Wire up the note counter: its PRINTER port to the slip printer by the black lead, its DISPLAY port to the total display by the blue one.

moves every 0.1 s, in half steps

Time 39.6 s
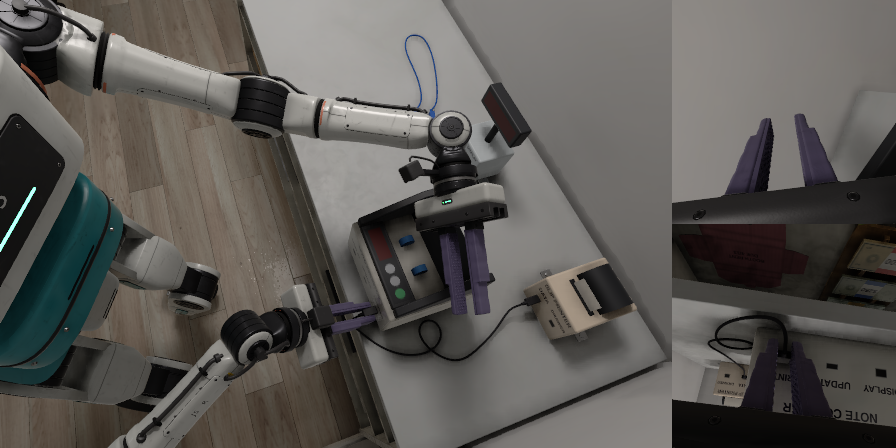C566 R530691289576560526467500595015e427660218 L559638278509525404444581515026e479628358

hold
hold
R514502504
R508500502
R502500501
R498500499
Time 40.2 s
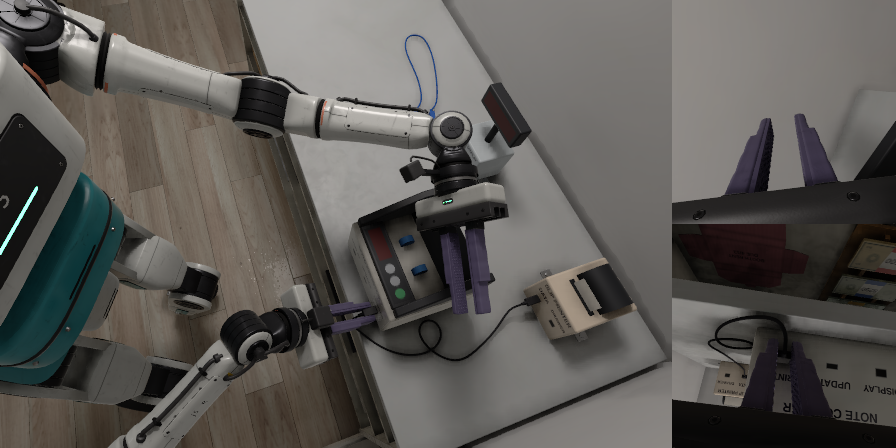C566 R530691289576559526467500595015e427660217 L559638279509525404444581515026e480628358

hold
hold
R498500499
hold
R498500499500500500517
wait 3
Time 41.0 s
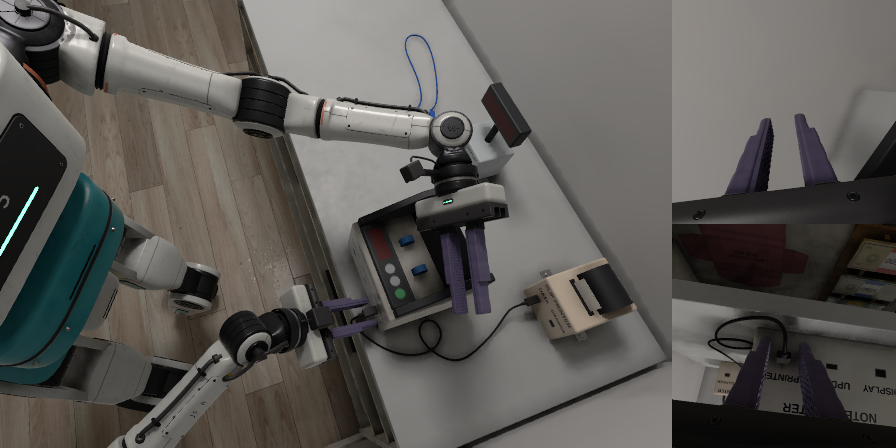C566 R529691289576559526467500595032e426660217 L559638278509525404444581515026e479628358

R498500499
hold
R489486495 L498502510505498502500
R468462488 L492506527515494507500
R456436491501500498500e491496472 L485508543522492510500
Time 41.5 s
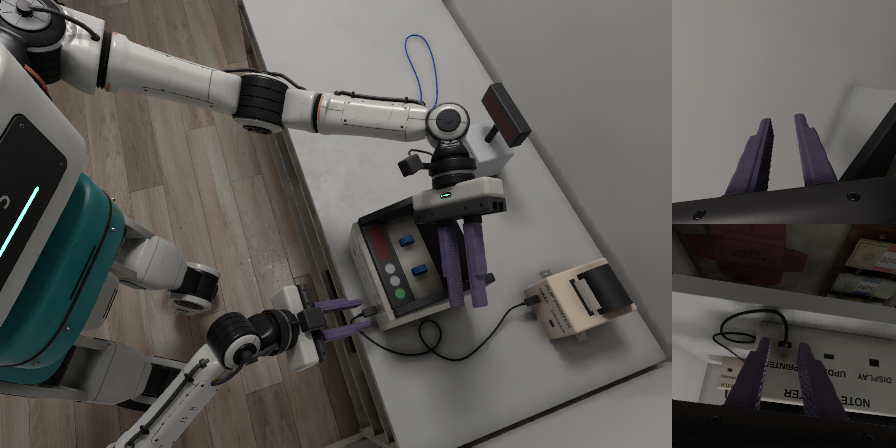C566 R525685287577559526467500595032e425661215 L558639282511532406441578519026e479629362

R457416502503502497500e499494484 L480510554527490512500
R468404518505504494503e508498510 L479512561529490513503
R475400535507508490500e515502533 L478512563528490515500
R479400545510510487500 L481512562530490516500
R480400548510510487500 L481510562531490514500
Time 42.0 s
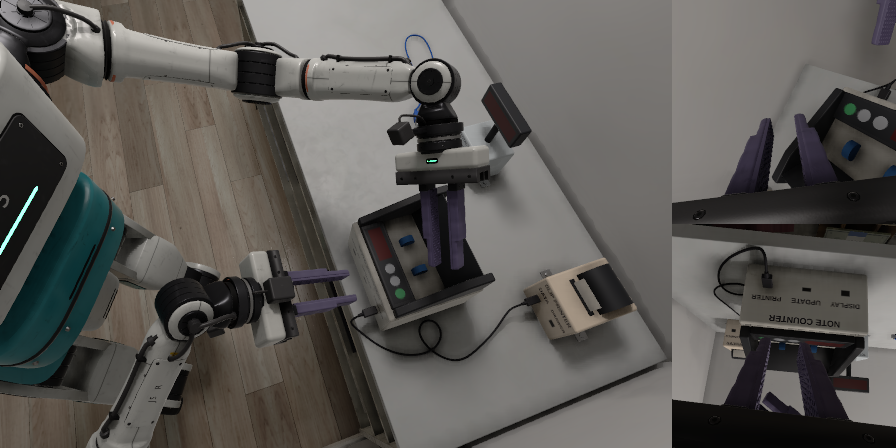C566 R517659295583550526473496596035e427660219 L552642299514558420428562532029e476629376

R483410543508508488504 L478510563531490514504
R486428535507508490500 L478510563531490514500
R490454522505506494500 L478508563531488514500
R496480509 L478508563528488515500
L481506555526492514500
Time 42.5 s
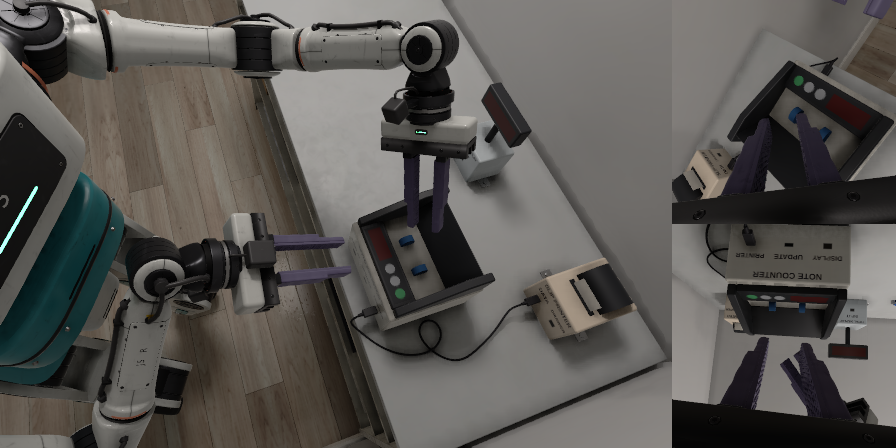C566 R514645301587544523477493597036e431660230 L546645316513580441418542538030e476623384

L485506543522494510500
L489504528515496507500
L494502513
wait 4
L501500498
hold
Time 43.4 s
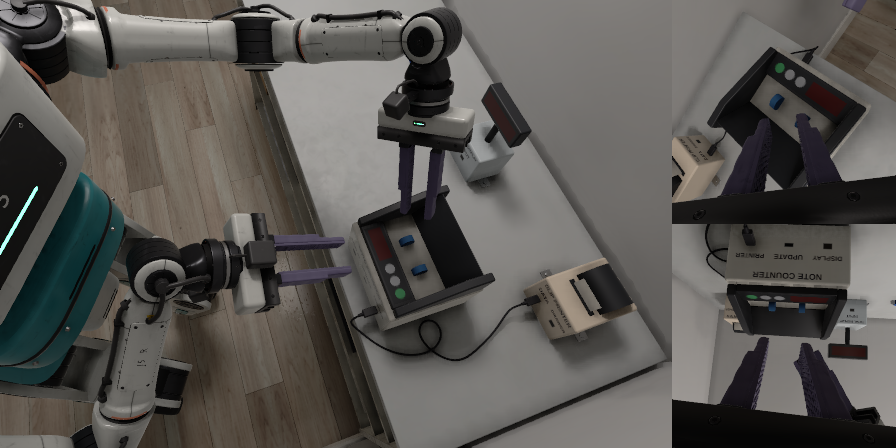C566 R514645301587544523477493597036e431660230 L545645321511585449415535540030e476620385

L501500498
hold
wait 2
B500500504
B500500515
B500500531
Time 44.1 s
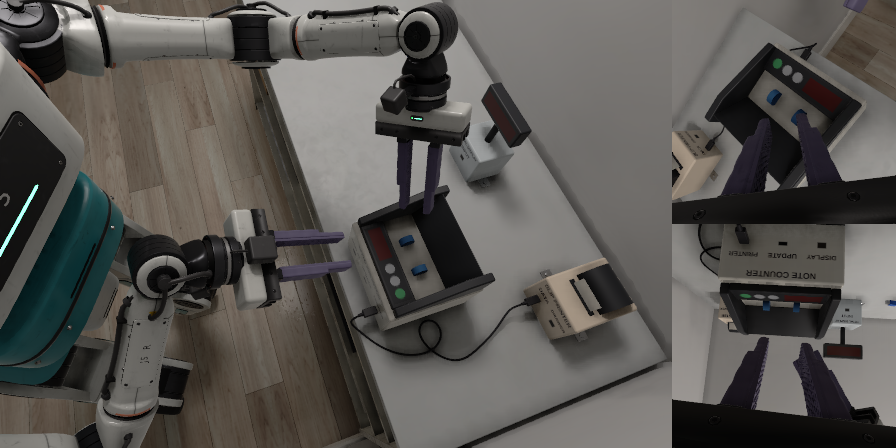C566 R514645305586544526474493596036e432660231 L544645326512585449414535537030e475620387

R498500504 L500500504 B500500546
B500500557
L498500504500498500500 B500500565
B500500568
B500500566
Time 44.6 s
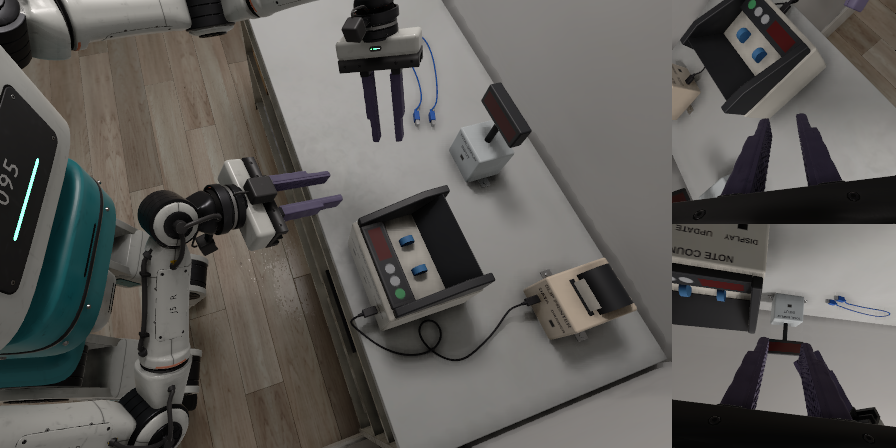C566 R508645335578544545453493588036e445660243 L533645362524585454407535515030e452620404

B500500560
B500500550
L501500498 B500500537
B500500522
L502500496 B503500507
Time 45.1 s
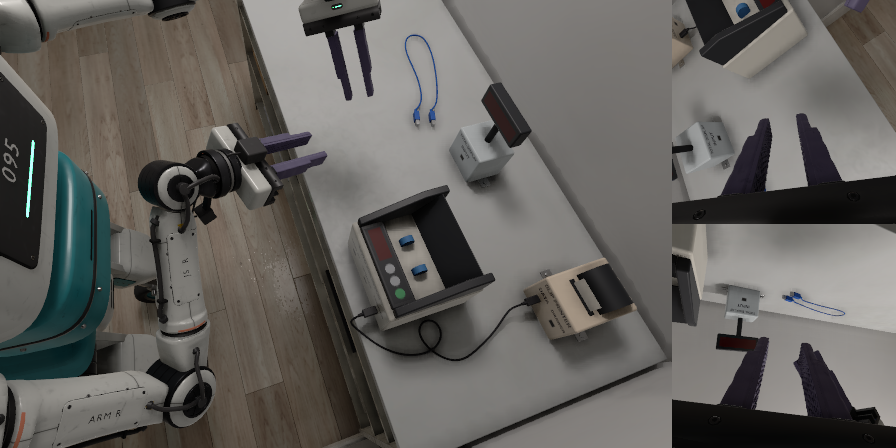C566 R501645352570544556440493580036e454660254 L522645383531585457406535502030e433620414

R502498496 L502500496500502500500 B511500498
R503500497 B525500495
B539500494
B550500493
B557499492
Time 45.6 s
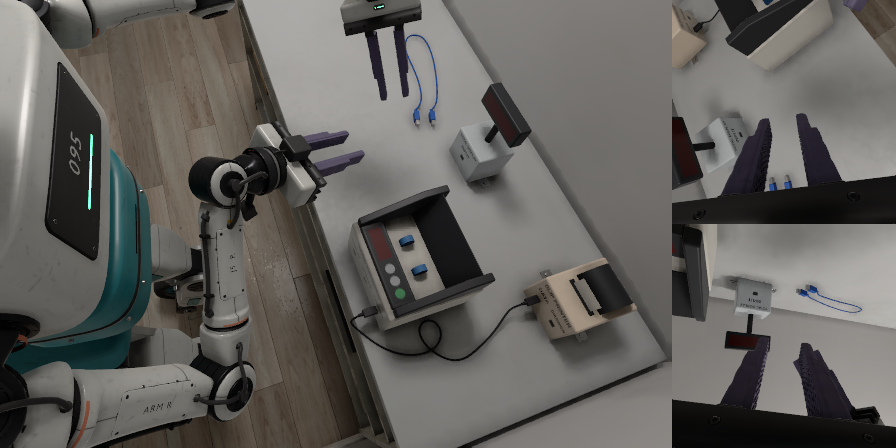C566 R521645354572544555442493581036e469660256 L542645384530585456406535504030e451620417

B559499492
B557500492
L500500500 B551500493
B542500494
B530500495
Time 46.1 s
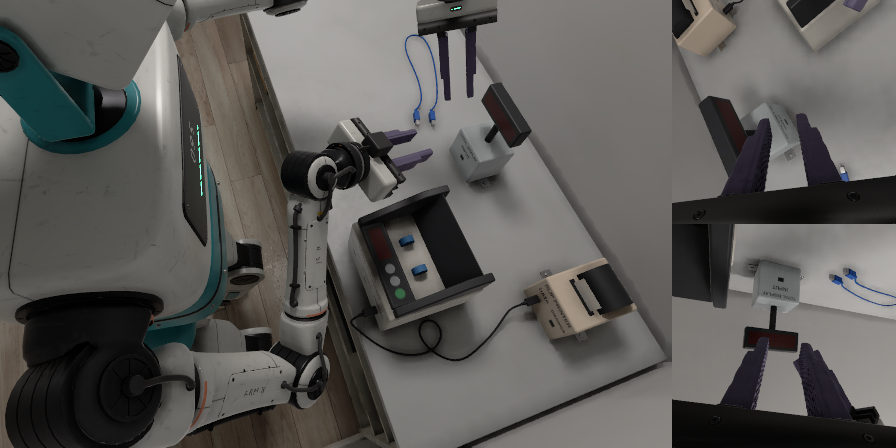C566 R550645356573544553444493583036e496660260 L572646385528585456406534507030e483620421

B516500497
hold
hold
hold
hold
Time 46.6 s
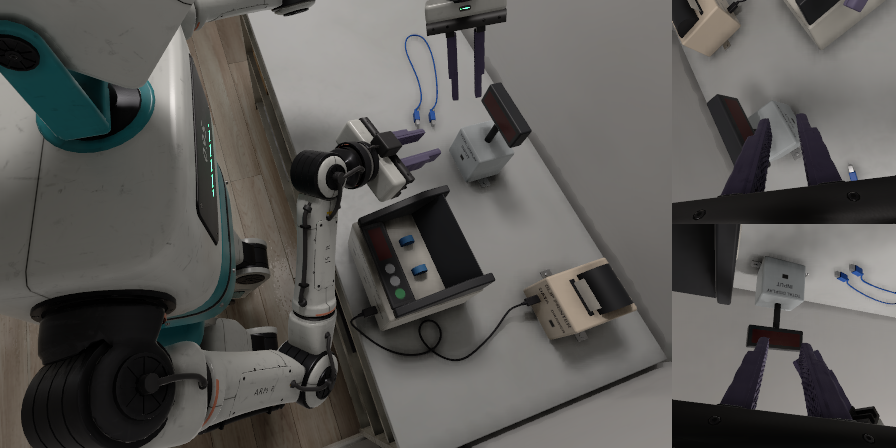C566 R552645356573544552445493583036e500660260 L574645385528585456407535507030e488620421

hold
hold
hold
B500500505
B500500517
B500500528
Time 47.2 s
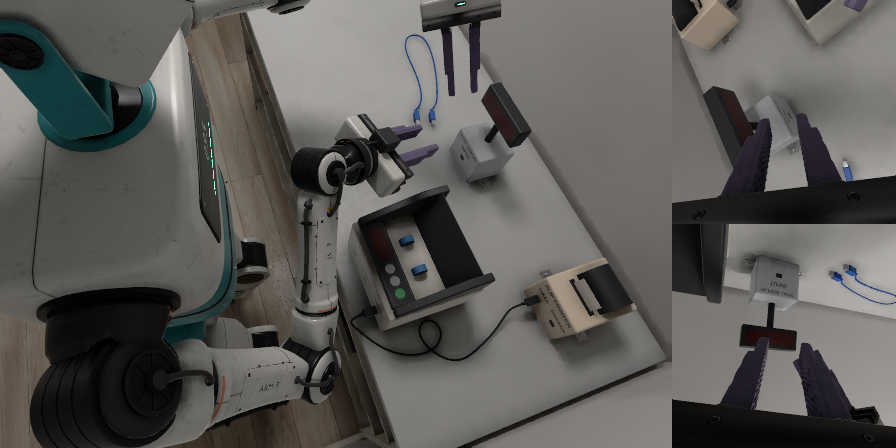C566 R551645360571544555442493581036e501660261 L572645390530585457406535504030e485620423

R499500502 L499500502 B500500528
B500500515
R501500498
hold
hold
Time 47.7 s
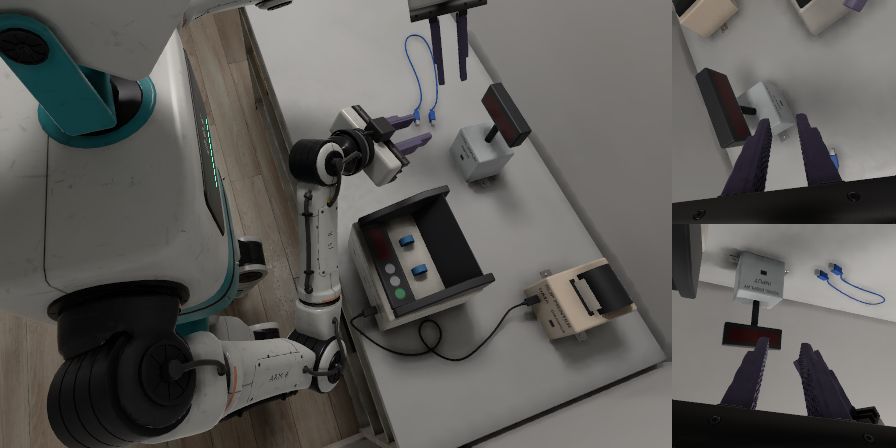C566 R549645364569544558439493579036e503660265 L568645395531585458406535501030e479620425

hold
R495514506502508501500 L498524510506498505500
R491528516504516502500 L495550520514496513500
R485540524506520501500 L492568527518494519500
R483546527510522498500 L492574532519494520500
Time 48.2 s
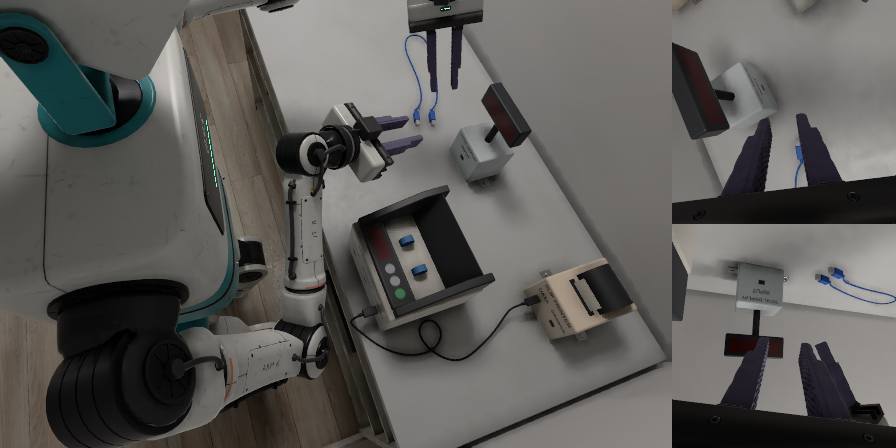C566 R546652368575542550449490585036e497662269 L567657400523592468403525500030e481620424

R480548530512522492500 L492578532522494519500
R479548532514520489500 L491576533522494519500
R480546530517516488500e466510513 L489576533521494521500
R482540529517510486500 L492572532521494521500
R486530522513506486500 L494558523519494515500
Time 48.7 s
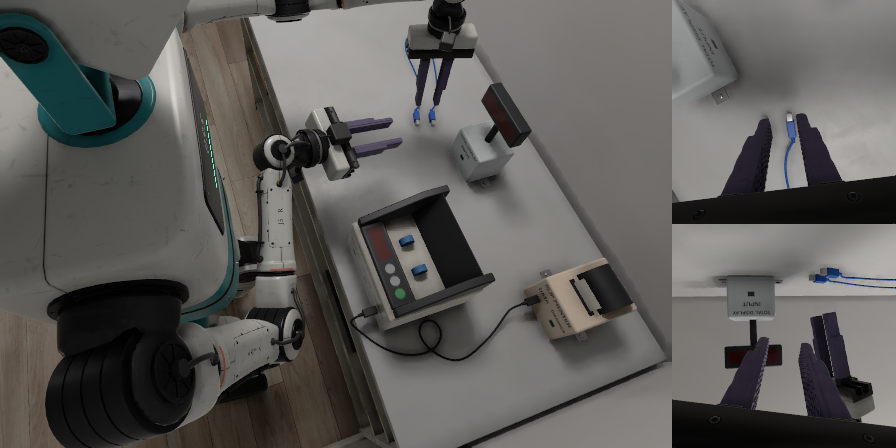C566 R541664376586526543461482590036e486665275 L565677409506599487400506498030e486621418

R488522517509502491500 L494540517513496510500
R494510508504500495500 L497522512506498505500
hold
R500500500
hold
L500504500
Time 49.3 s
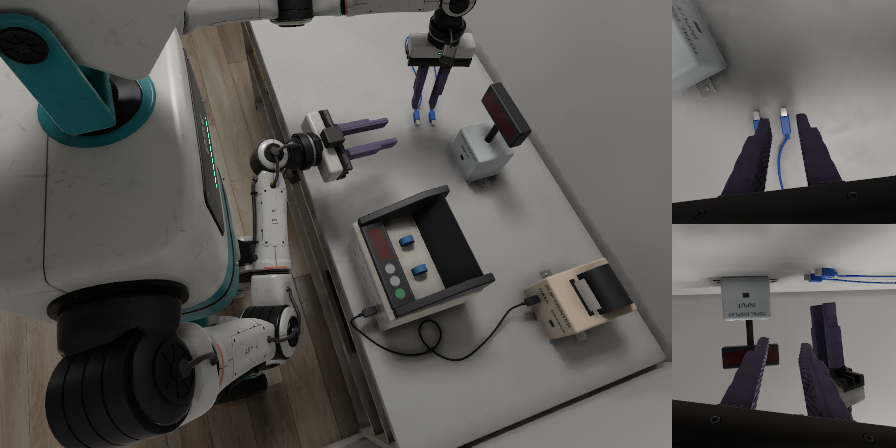C566 R540666378588522543461481590036e485666275 L564681410503600492400502497030e488621416

L501526498
L502550496
L502556496
L502548496
L501540498
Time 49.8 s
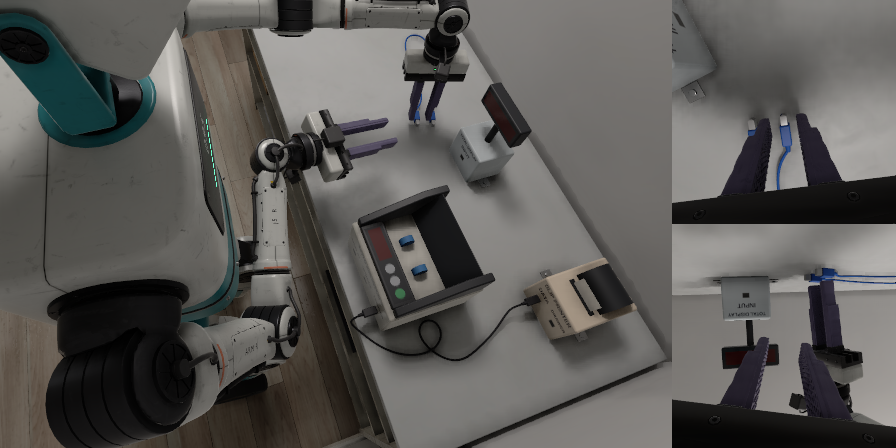C566 R540666378588522543461481590036e485666275 L565692410503600492400502497030e488625413

L501532498
L501516498
hold
L500500500
L500500500500500500470
hold
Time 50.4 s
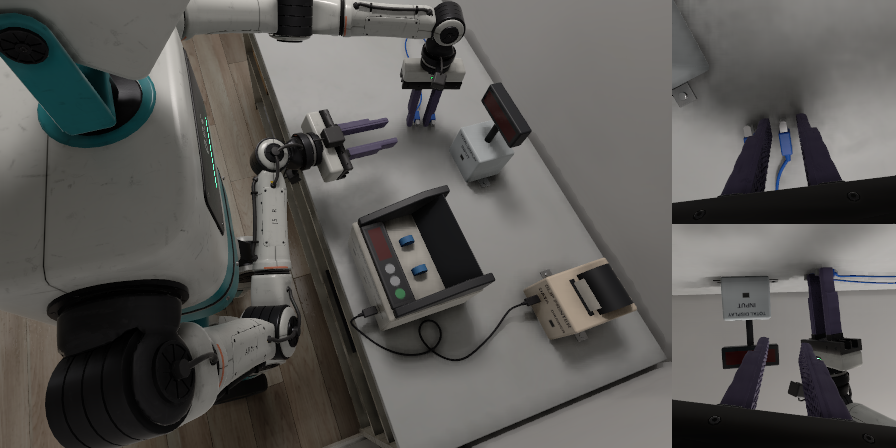C566 R540666378588522543461481590036e485666275 L565697410503600492400503497030e488627412

hold
hold
hold
hold
hold
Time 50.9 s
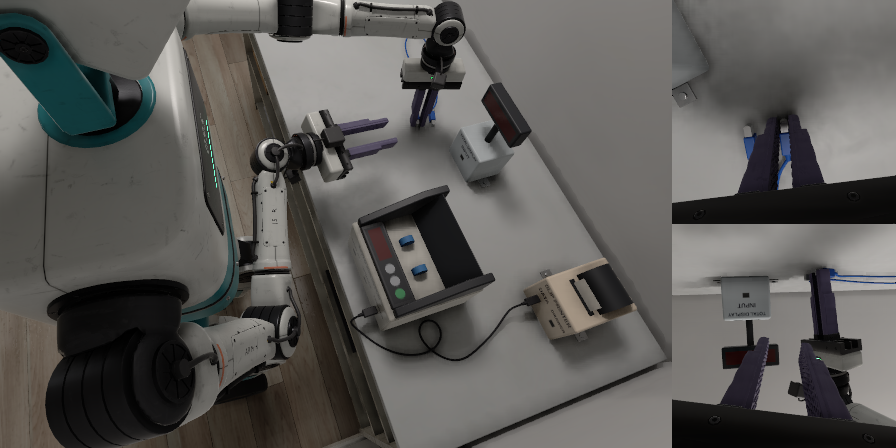C566 R540666378588522543461481590036e485666275 L565697410503600492400502497012e488627412

hold
L501472503
L499446502500498500500e499478517
L496450494489490504500
L491470485479482508500
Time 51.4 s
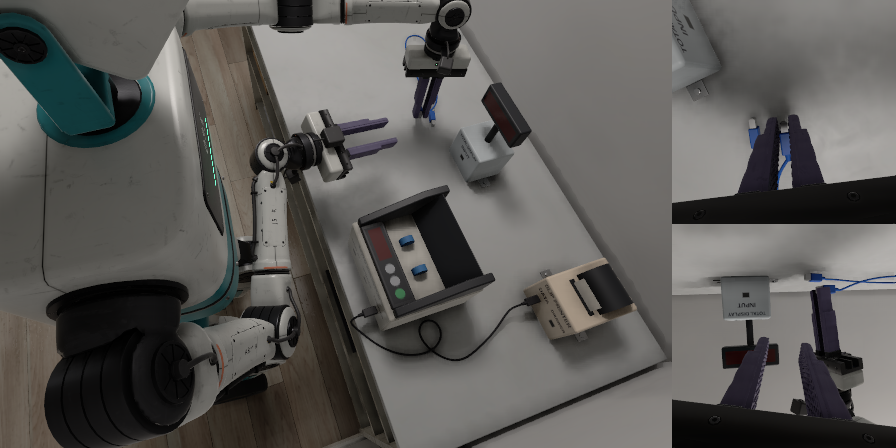C566 R540666378588522543461481590036e485666275 L564688409502599487400500492012e488624414

L491482481473478510500
L491484481473478510500
L489486480472478509500
L491488481472478509500
L491488481473476510500
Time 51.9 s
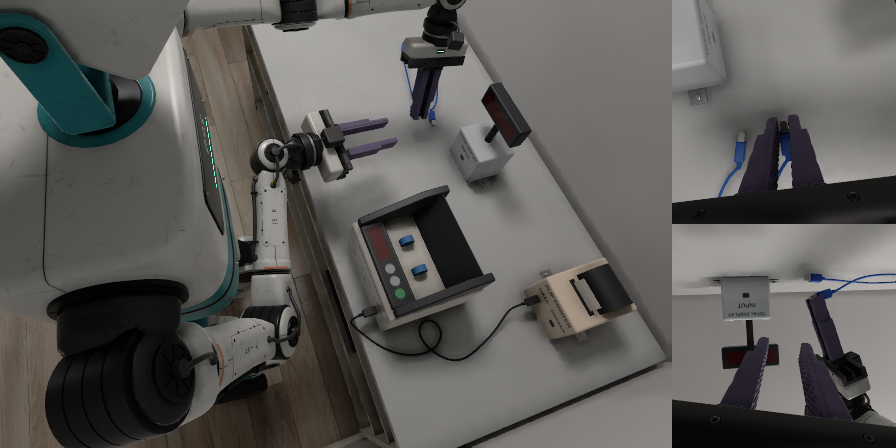C566 R540666378588522543461481590036e485666275 L562684403499592461405487472012e489622413

L492486479473476510500
L491486481473476510500
L493484481472478509500
L493484481472478509500
L492484479472476509500
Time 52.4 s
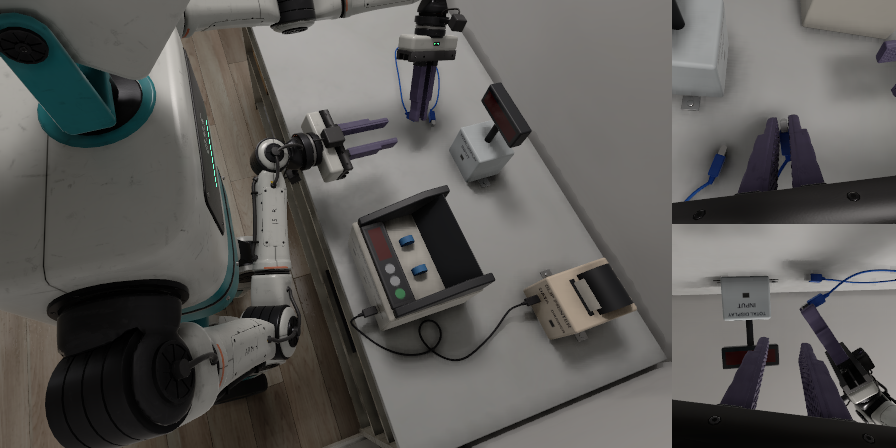C566 R540666378588522543461481590036e485666275 L560679398502579439415469457012e488624414

L491484481472476509500
L493484481472478509500
L494484480471478511500
L491482481471476511500
L491482481472476509500
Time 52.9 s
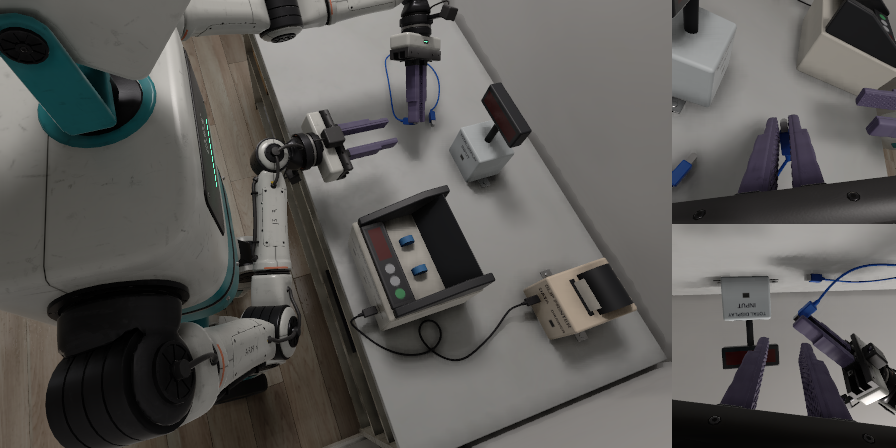C566 R540666378587522543461481590036e485666275 L557675393512561421429449451012e481631417

L493482481472478509500
L493482481472478509500
L492482483473476510500
L490482482472476509500e450538508
L491482481472478509500e452536504
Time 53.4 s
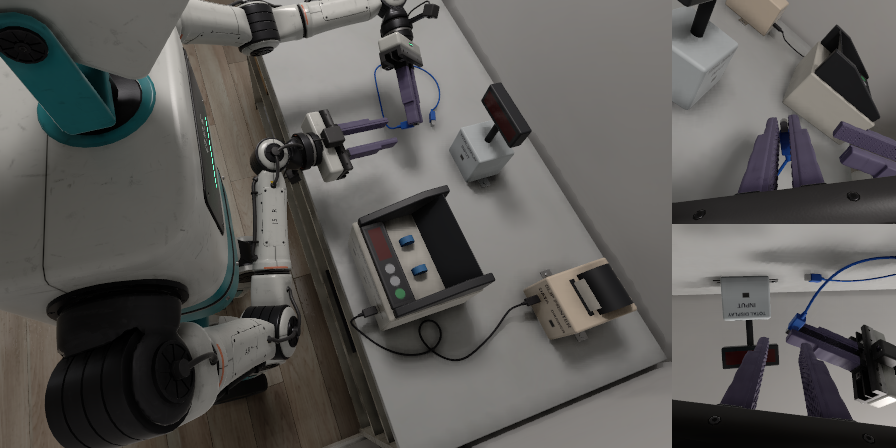C566 R540666378587522543461481590036e485666275 L555670388526540412446431452012e470641418

L492482483472478509500
L492482483472476509500
L491482485472476509500
L493482486472478509500
L495484487475482506500
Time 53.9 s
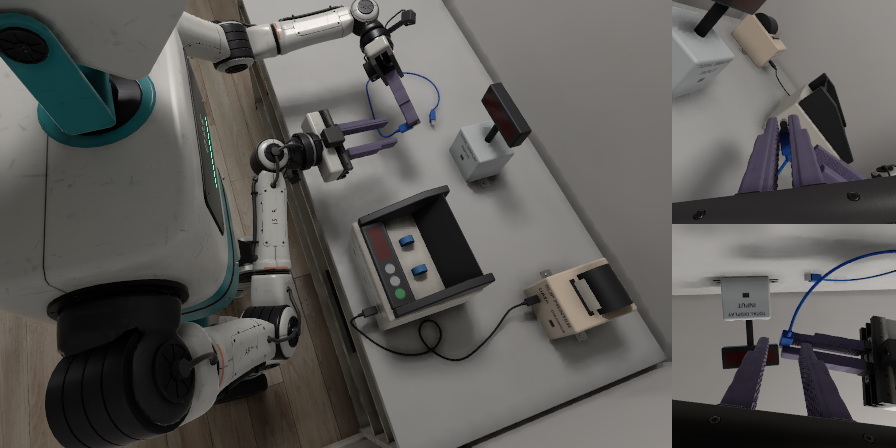C566 R540666378587522543461481590036e485666275 L553665383542520412462415463012e456652416

L496490489482486505500
L498494495
L500498500496498500500
L500500500
hold
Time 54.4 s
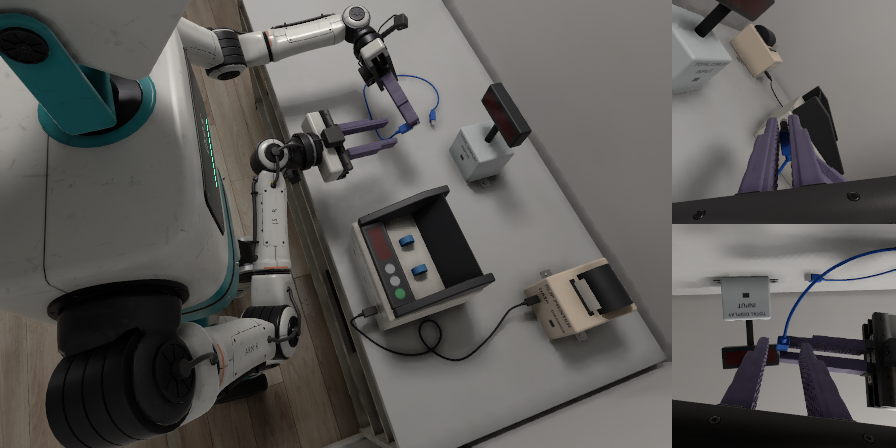C566 R540666378588522543461481590036e485666275 L553664382546515413465412467012e451655414

R504500502
R522504510
R539508520501498498492
R541510521e534482511
R535510516e542480510
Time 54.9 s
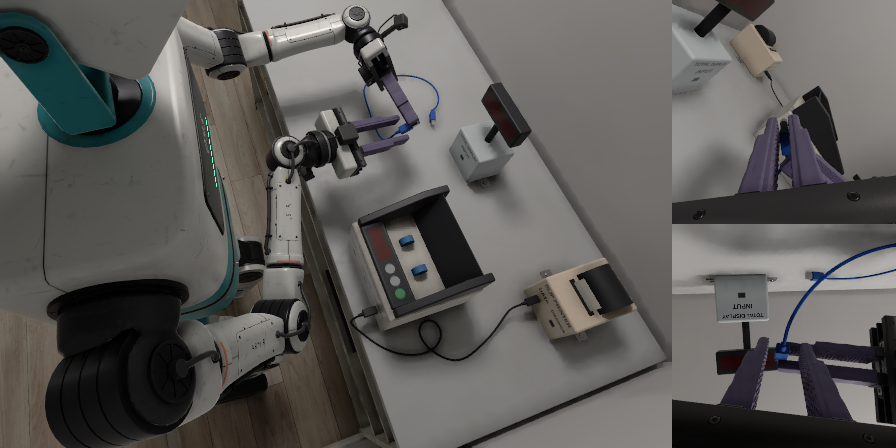C566 R548667382588521543460481590036e489664278 L553664382546515413465412466012e451655414

R520506509e527486508
R505502502
hold
R500500500500500500472
hold
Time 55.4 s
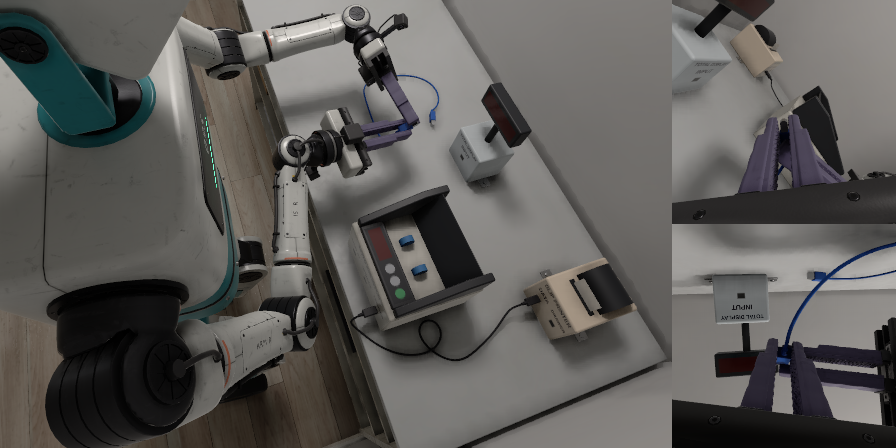C566 R549668382587521544460481590015e492662278 L553664383546515413465413466012e451655414

hold
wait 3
L500500500502500501518
hold
L501500498500500500500
hold
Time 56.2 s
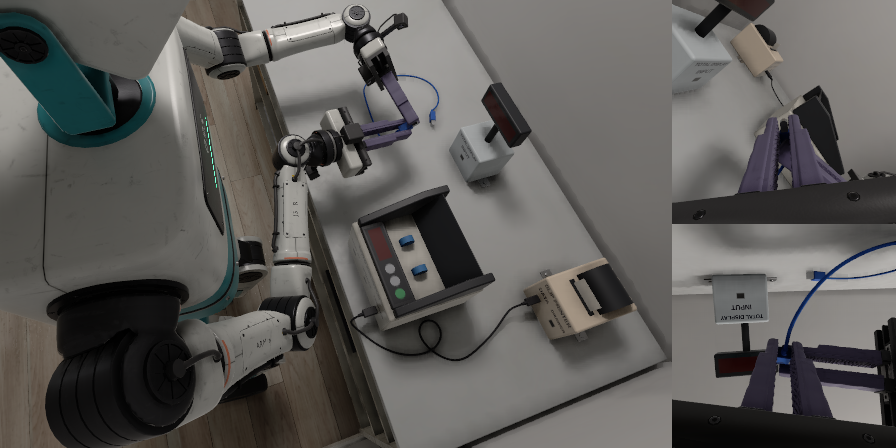C566 R549668383587521544460481590015e492662278 L553664382546515413465413466022e451655415

hold
hold
L494498513
L482496534
R506508487496502505500 L471492553
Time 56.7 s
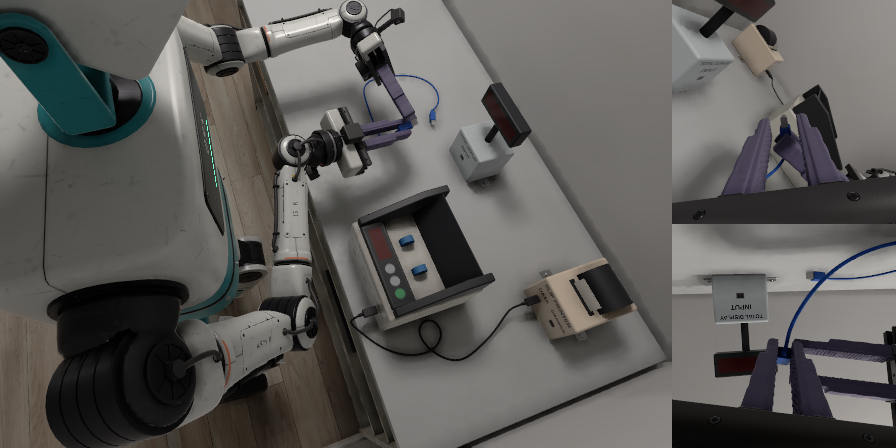C566 R549668382587522544460481590015e492662278 L550663387546516413465413466030e450654416

R516520465489502510500 L466488564
R535526463483502514500 L468488560
R557528480479504517500 L474492547
R572526496476504518500e536472527 L484496530
R578524503476502520500e543462535 L494498513
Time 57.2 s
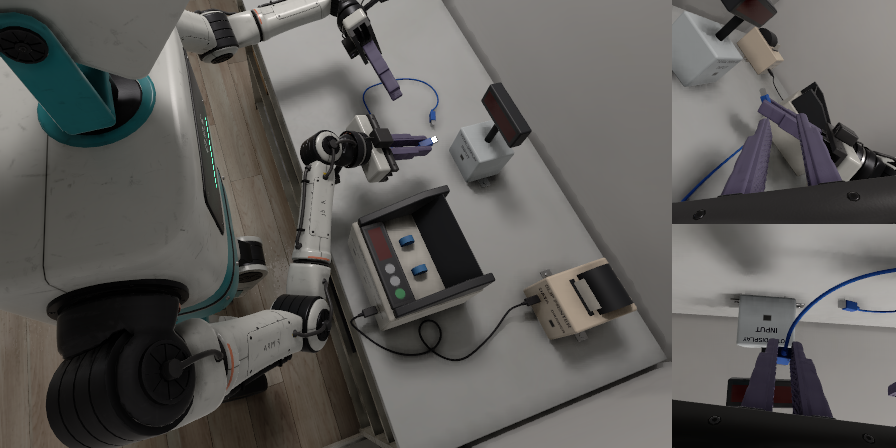C566 R563675377584542535465493593015e497659278 L544661400546515413465413466030e447650421

R571522499478502519500
R553518495484502515500
R534514493490502508500 L500500500
hold
R503500499
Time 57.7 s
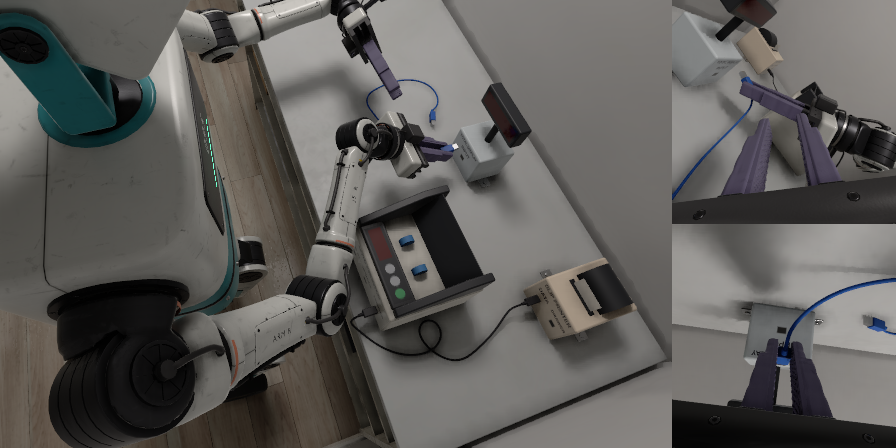C566 R574679376580553529466500594015e503653284 L544661400546516413465413466030e447650422

hold
hold
Re511494494
Re528484491
Re538476489
Re540470490
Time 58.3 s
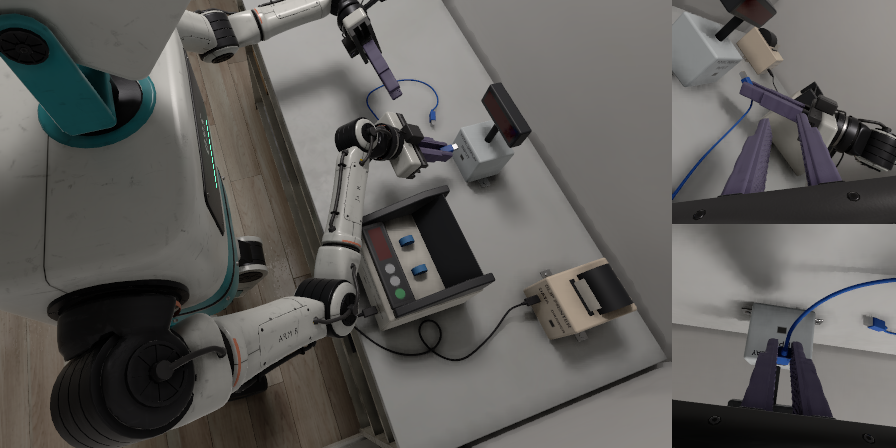C566 R574679376580552529466500594015e508650283 L544661400546515413465413466030e447650422

R502508501498498504500e536468494
R511528501497498512500e526474501
R517546501494500517500e513482510
R519550502494500517500e503488517
R516542503495500515500
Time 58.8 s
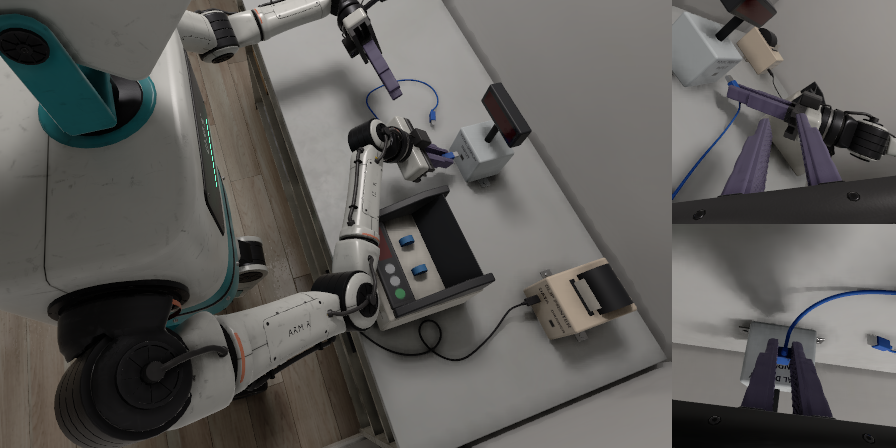C566 R577687376575561527466500594015e514644284 L544661400546516413465413466030e447650422

R514524504498498510500
R514510504498498504500
R514502504
R513500506
R513498506
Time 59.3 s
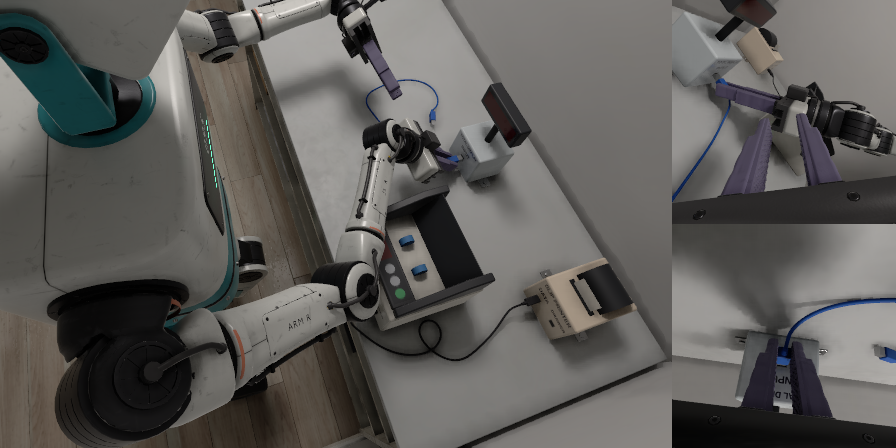C566 R581691377571565526466500594015e514642287 L544661400546516413465413466030e447650422

R511500505
R508500502
hold
hold
hold
R510500502
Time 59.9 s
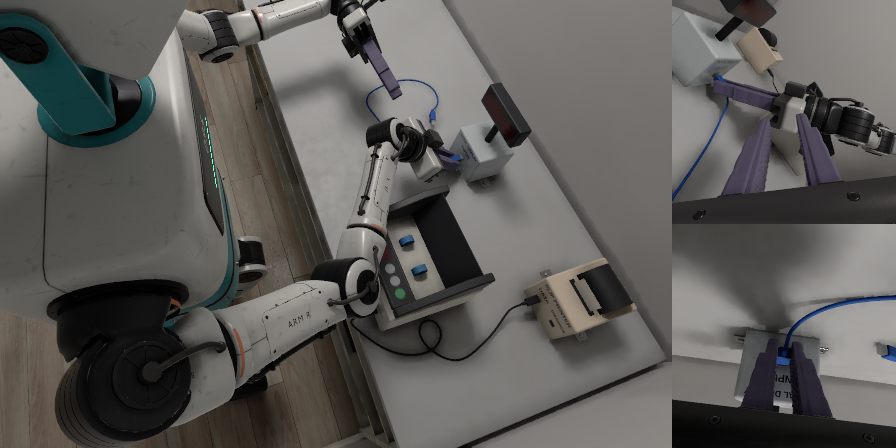C566 R582690378571565526465500594015e514641288 L544661400546516413465413466030e447650422

R519500507
R524500509501500498500
R529500509502500496500e508482512
Re507484508
R522500506
